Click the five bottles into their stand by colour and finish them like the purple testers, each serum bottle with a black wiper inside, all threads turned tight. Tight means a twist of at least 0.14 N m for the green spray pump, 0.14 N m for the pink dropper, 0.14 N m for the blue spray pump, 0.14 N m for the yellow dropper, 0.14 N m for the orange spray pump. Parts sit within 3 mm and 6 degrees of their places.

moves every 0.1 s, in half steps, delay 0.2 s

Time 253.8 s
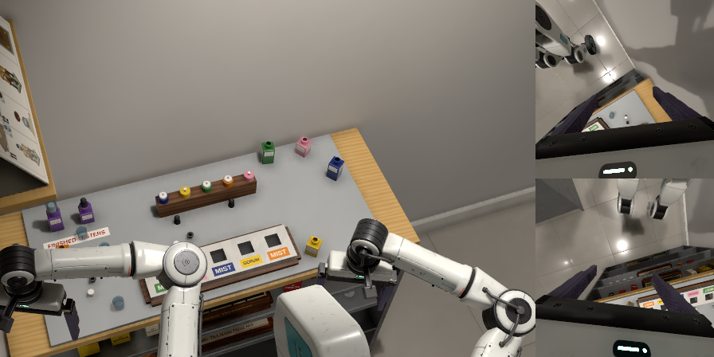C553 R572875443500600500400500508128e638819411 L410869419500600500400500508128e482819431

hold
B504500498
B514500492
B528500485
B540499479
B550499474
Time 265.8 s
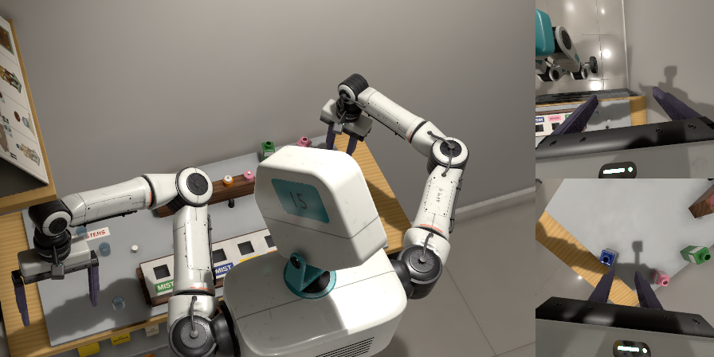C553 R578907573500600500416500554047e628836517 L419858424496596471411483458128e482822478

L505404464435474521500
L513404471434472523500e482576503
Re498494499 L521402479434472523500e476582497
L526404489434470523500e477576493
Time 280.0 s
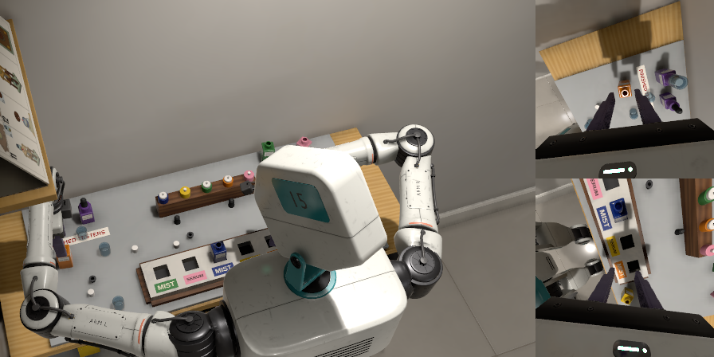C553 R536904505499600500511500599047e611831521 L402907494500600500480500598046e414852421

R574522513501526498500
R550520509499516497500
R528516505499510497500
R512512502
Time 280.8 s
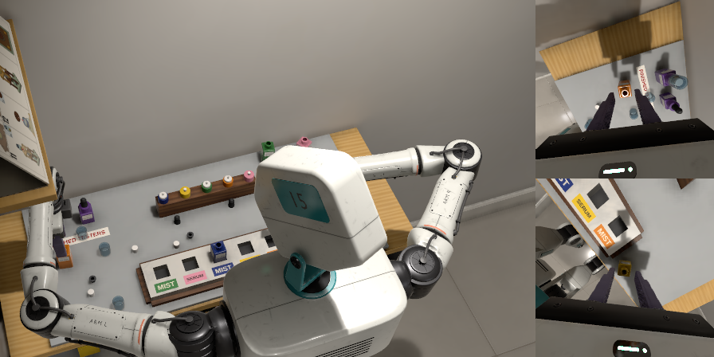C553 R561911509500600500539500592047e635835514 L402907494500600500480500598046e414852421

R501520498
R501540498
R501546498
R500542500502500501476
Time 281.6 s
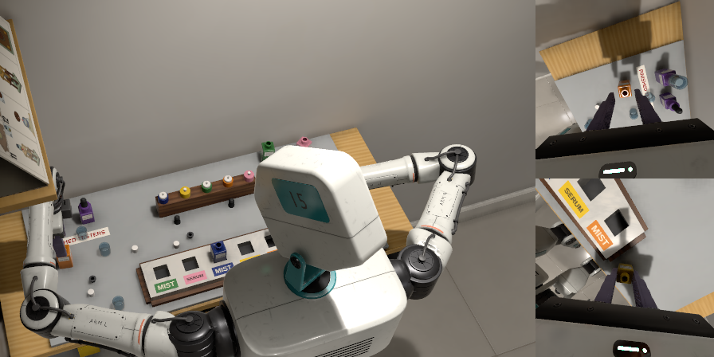C553 R561921509500600501539499592032e634840514 L402907494500600500480500598046e414852421

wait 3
R500486500
R496466499e500476500 Le500500500
R478446497498490499500
R457442497498478499500
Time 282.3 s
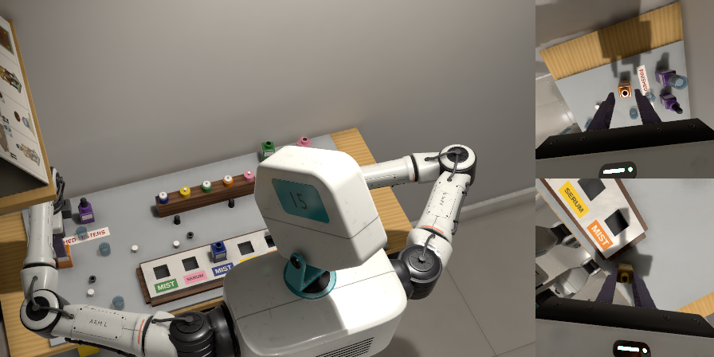C553 R561920509500600501539499592031e634839514 L402907494500600500480500598046e414852421

R430454495500466500500
R408468494500456500500
R397482493500450500500
R395492492501450503500
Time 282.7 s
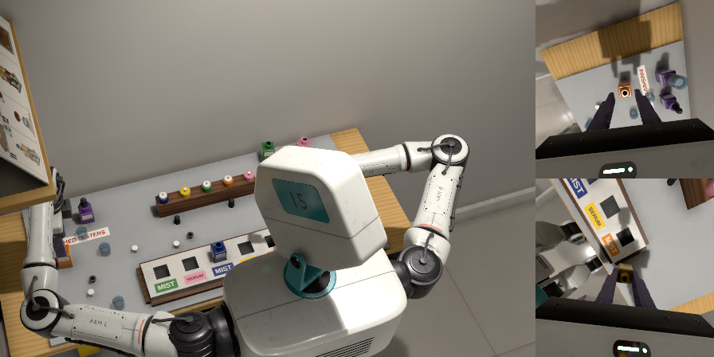C553 R551909508500600500524500597031e625833518 L402907494500600500480500598046e414852421

R397502493501450503500
R404510493499452502500e406500500
R424516495499464502500e428504496
R449518497501476503500e453510496
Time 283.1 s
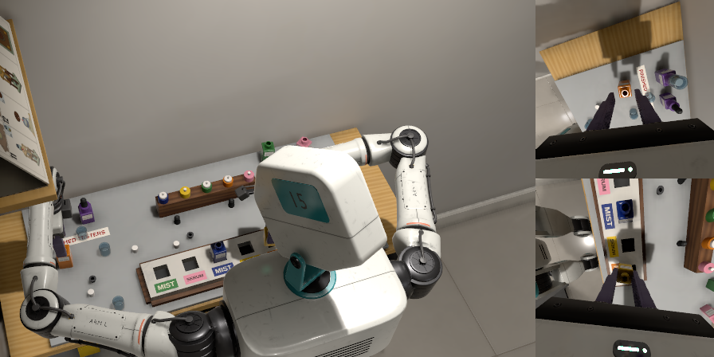C553 R529907507500600500486500599031e602833521 L402907494500600500480500598046e414852421

R473516498501486503500e478512497
R489512501 Le500498500
R497506501
R500504500500500500500
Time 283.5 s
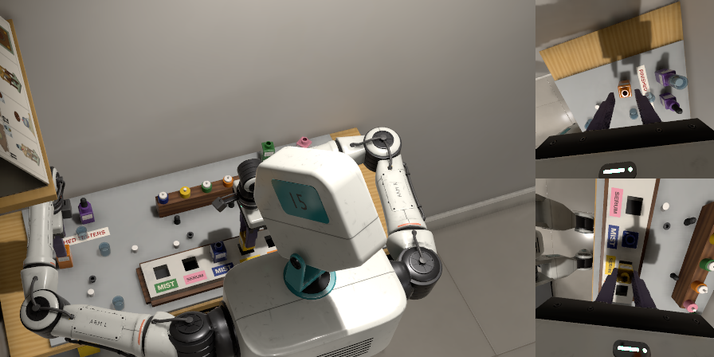C553 R516911505500600500466500594032e590834520 L402907494500600500480500598046e414853421

hold
hold
hold
R500512500
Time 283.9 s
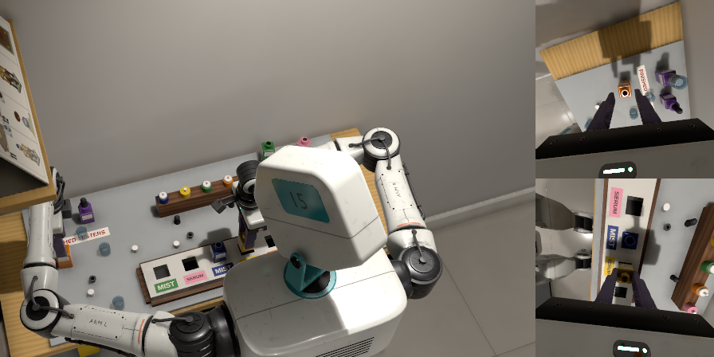C553 R516912506500600500465500594032e589834520 L402907494500600500480500598046e414852421

R500524500
R501528498
R500526500
R500528500
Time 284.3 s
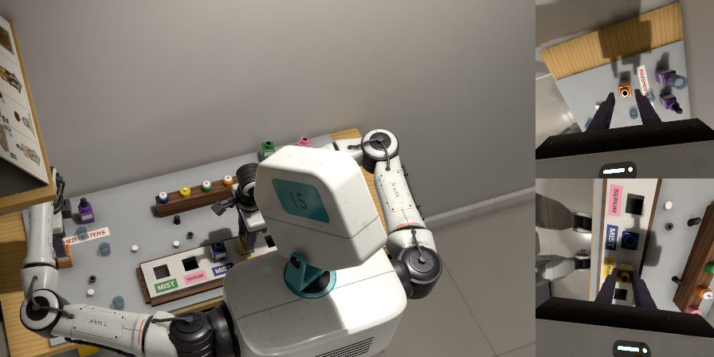C553 R516915505500600500465500594033e589836520 L402907494500600500480500598046e414852421

R500526500
R500522500
R500530500
R500532500
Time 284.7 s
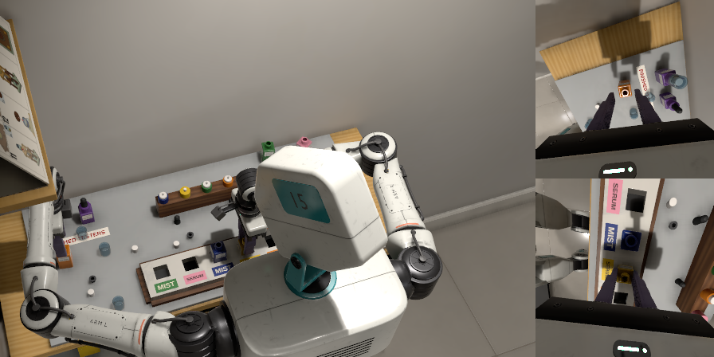C553 R516919505500600500465500594033e588838520 L402907494500600500480500598046e414852421

hold
hold
R500518500
R500508500
R500500500
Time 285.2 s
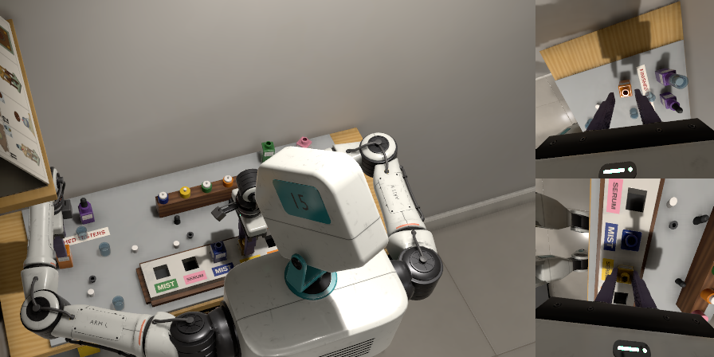C553 R516919505500600500465499594033e588839520 L402907494500600500480499598046e414852421

R500496500
hold
hold
hold
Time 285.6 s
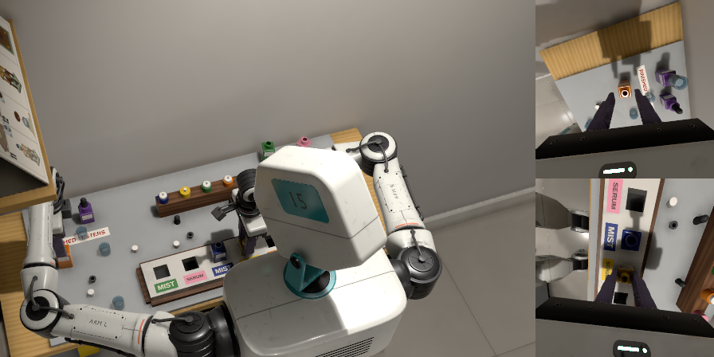C553 R516919505500600500465500594033e589839520 L402907494500600500480500598046e414852421

R500498500500500500510
hold
R500500500
hold
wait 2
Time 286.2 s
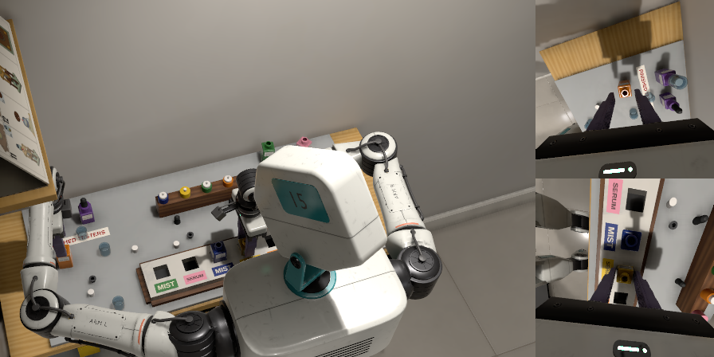C553 R516919505500600500465500594043e589838520 L402907494500600500480500598046e414852421

hold
R500480500
R500460500
R503452505
R510456516497504501504
R518462543496514505500
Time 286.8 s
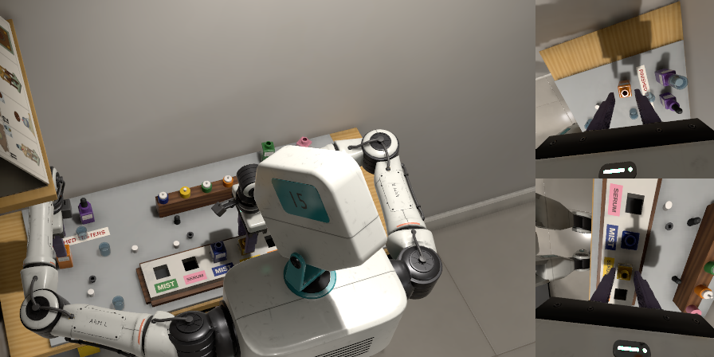C553 R516914506500600500465499594043e589836520 L402907494500600500480500598046e414852421

R531474568497524510500
R539482583498528512500
R541488590498528512500
R540492592498530512500
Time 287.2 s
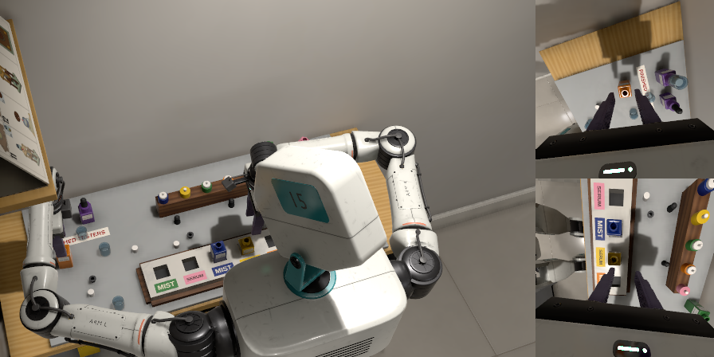C553 R521906517494600499478500598047e598833521 L402907494500600500480500598046e414852421

R540494592498530512500
R542496593500530513500
R542498595502530513500
R542500595502530513500
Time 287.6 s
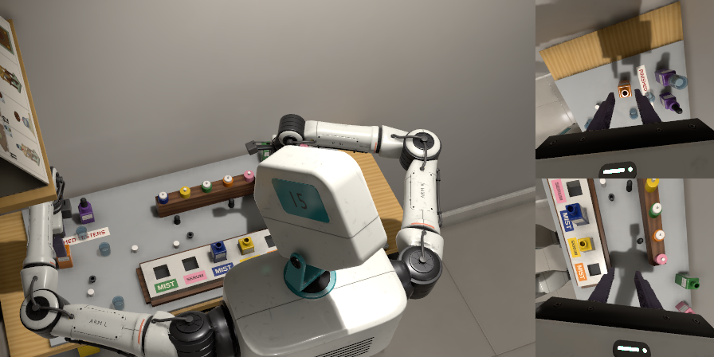C553 R530904537484599500500501600047e612835521 L402907494500600500480500598046e414852421

R540500594503530511500
R542502595505530512500
R542504595505530512500
R542506595505530512500
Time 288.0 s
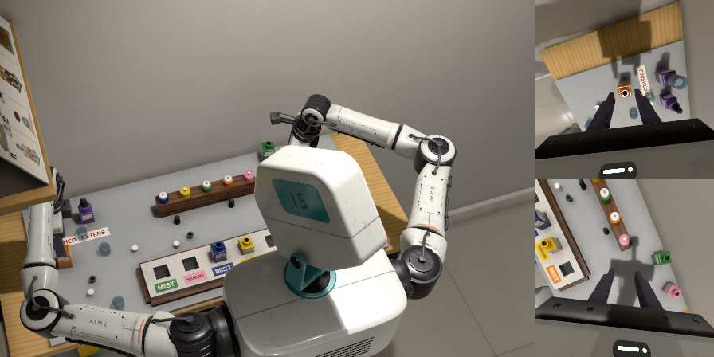C553 R539904558475597505523501597047e621837519 L402907494500600500480500598046e414852421

R542508595507530513500
R542510593507530511500
R540512588508528509500
R529514568506520508500
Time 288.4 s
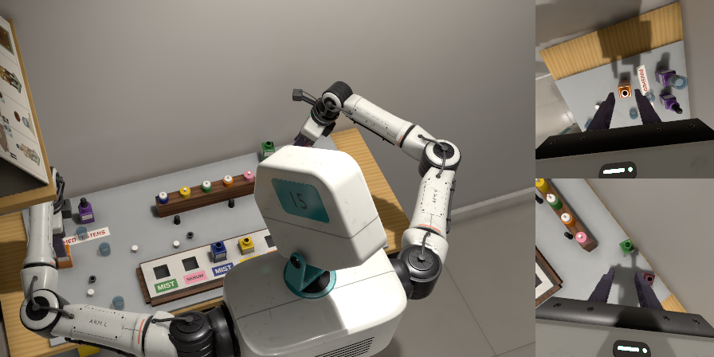C553 R549906579469594515545501589047e625840518 L402907494500600500480500598046e414852421

R520514548505514506500
R511512526503508503500
R505508512504504501500
R501506503
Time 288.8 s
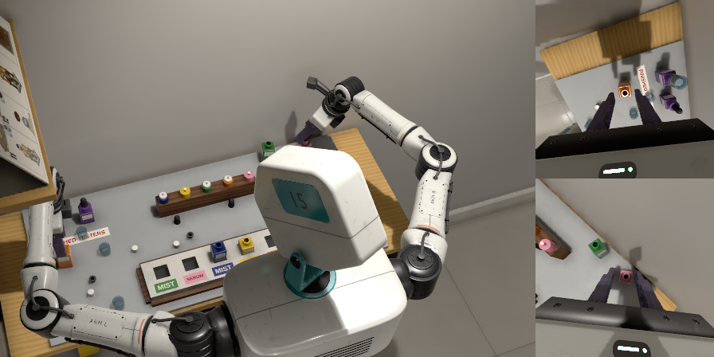C553 R555909593467591523557501582047e623843518 L402907494500600500480500598046e414852421

hold
R500502500
hold
hold
R501520498
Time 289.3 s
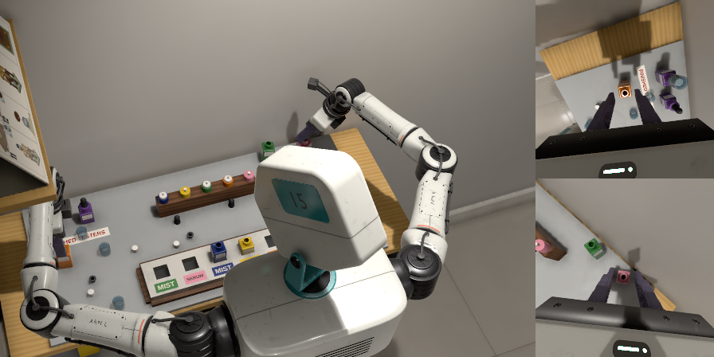C553 R555910594466591524558500581047e624844518 L402907494500600500480500598046e414852421

R501542498
R503550499
R502544501500500500476
R500530500
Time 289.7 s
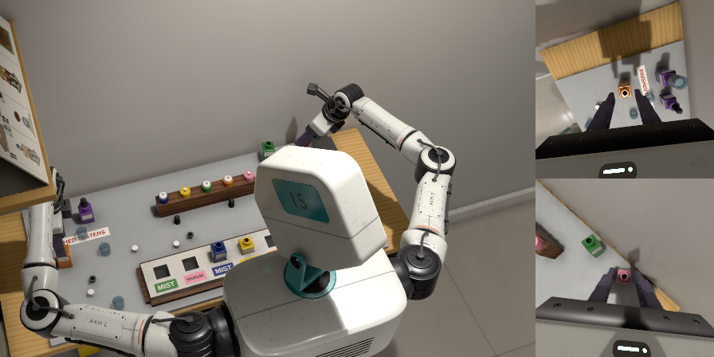C553 R555916593466591524558500581047e623846518 L402907494500600500480500598046e414852421

R498516499
R500506500
hold
hold
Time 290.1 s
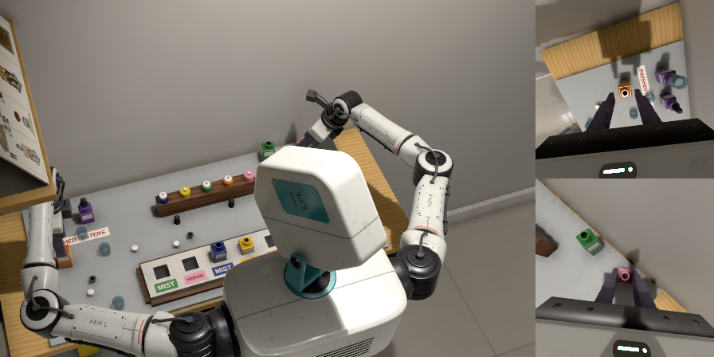C553 R555921593466591524558500581032e623849518 L402907494500600500480500598046e414852421

R500506500
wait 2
R499490497
R496474492
R481456475500494500500e510470501
R462452453500486500500e510468501
R451454436498482499500e509478499
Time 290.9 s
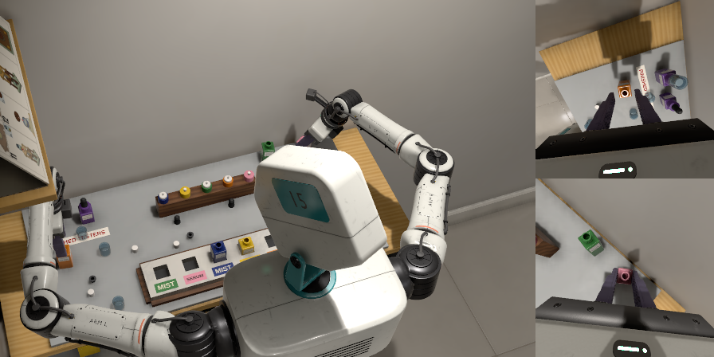C553 R555918593467591524558500581032e624848518 L402907494500600500480500598046e414852421

R444460426498480499500
R440462423500478500500
R439466420499476502500
R438468418497476501500
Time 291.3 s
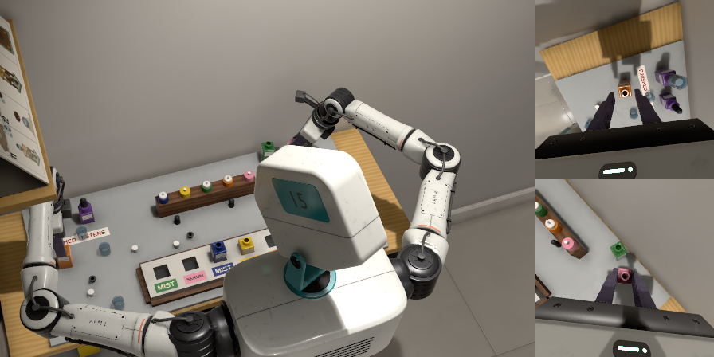C553 R545909580464591520547500588032e626842518 L402907494500600500480500598046e414852421

R438470418498478499500
R438472418500478500500
R438474418499476502500
R438478418497476501500
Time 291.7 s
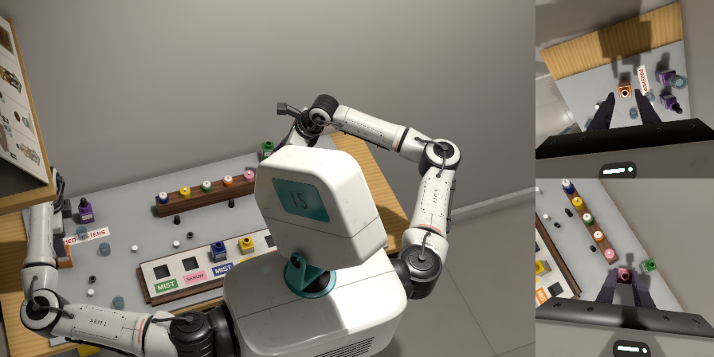C553 R531901562462591513531500595032e624839518 L402907494500600500480500598046e414852421

R438480418498478499500e464482508
R438482418500478500500
R438484418500476500500
R436486417500476500500
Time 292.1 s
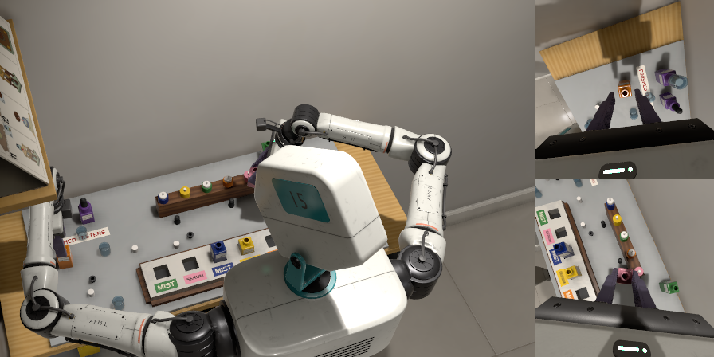C553 R518896543460591506514500599032e617837520 L402907494500600500480500598046e414852421

R436490415500476500500
R438494416499476502500
R438500416499476502500
R438508416500478500500
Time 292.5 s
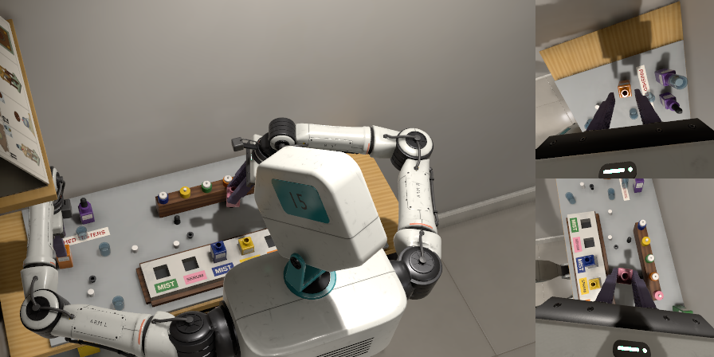C553 R504893525460592499496500600032e606835521 L402907494500600500480500598046e414853421

R438514418500478500500
R441526421497478501500
R446540426499480502500
R457554443499484502500
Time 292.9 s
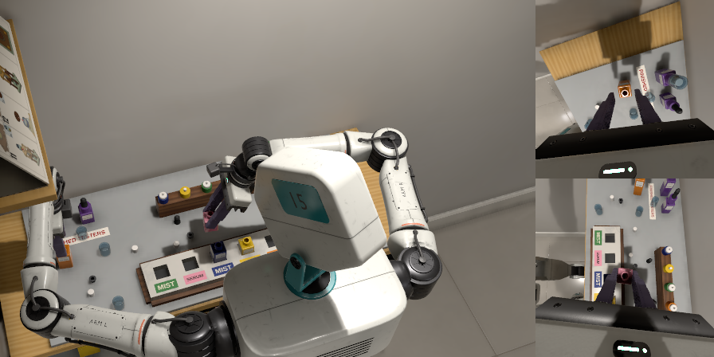C553 R490895506461591492478500598032e591835521 L402907494500600500480500598046e414853421

R470560461500488500500
R484550478
R494532492
R500518500
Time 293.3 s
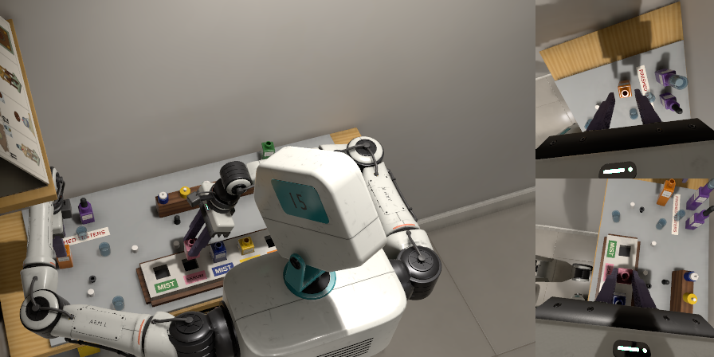C553 R480906493462591486466500594032e579842518 L402907494500600500480500598046e414853421

R501510503
hold
R500500500
hold
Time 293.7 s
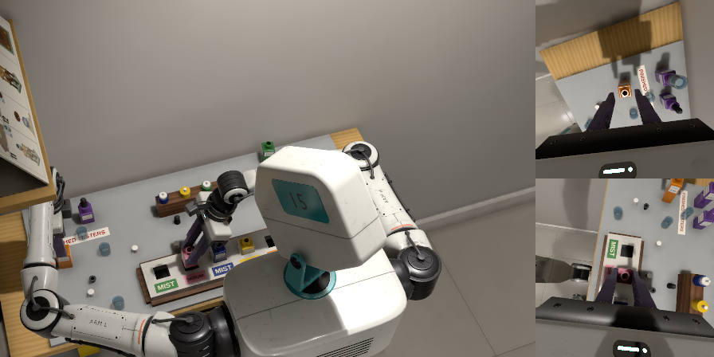C553 R479911492462591486466500594032e579844518 L402907494500600500480500598046e414853421

hold
R500512500
R502524501
R502528501
R500526500e501508498
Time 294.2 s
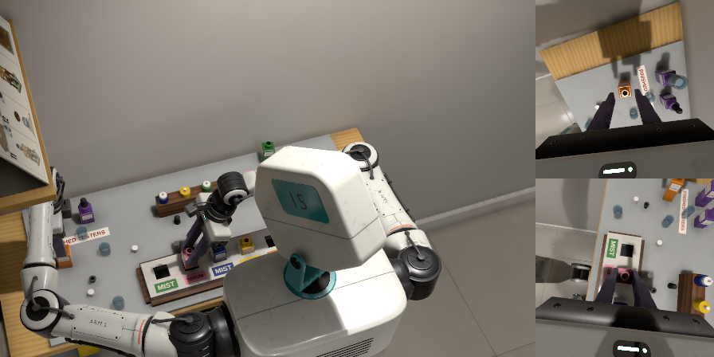C553 R480913492462591486466500594033e578845518 L402907494500600500480500598046e414853421

R499526497e499508497
R498526499e494508498
R498524499e494510498
R494526498
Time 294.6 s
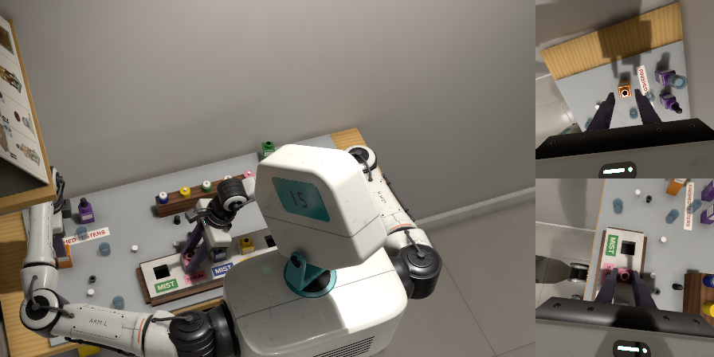C553 R480919492462591486466500594033e578847517 L402907494500600500480500598046e414852421

hold
R494528498
hold
hold
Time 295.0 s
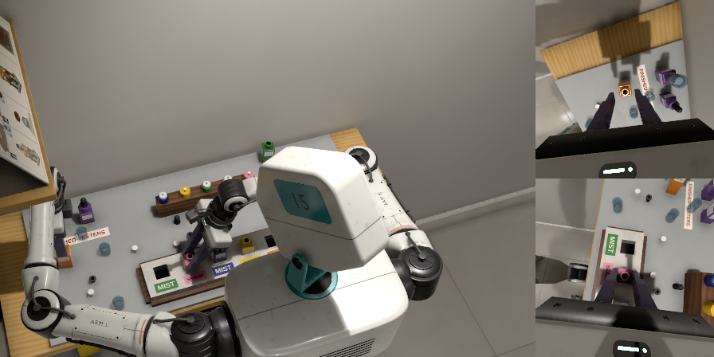C553 R480919492461591486466500594033e578848517 L402907494500600500480499598046e414852421

R496516499
R498506499
R500500500
R500496500
hold
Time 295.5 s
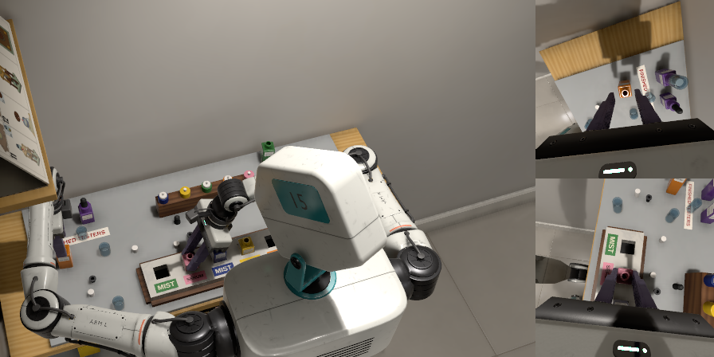C553 R480919492461591486466500594033e578848517 L402907494500600500480500598046e414853421

hold
hold
R500498500500500500510
hold
hold
R500500500
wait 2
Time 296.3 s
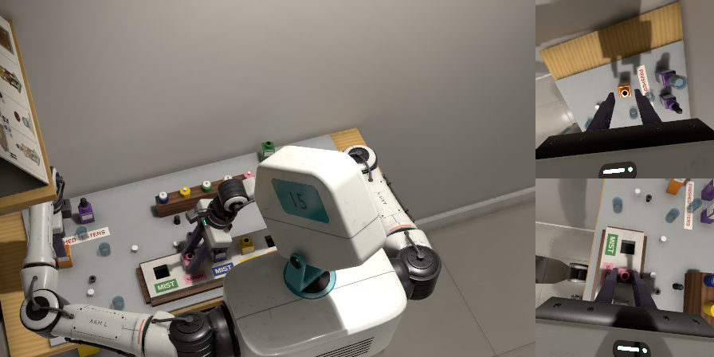C553 R480919492461591486466500594033e579848517 L402907494500600500480500598046e414852421

hold
hold
R500480500
R501460503500500500504
R508450515500508500500
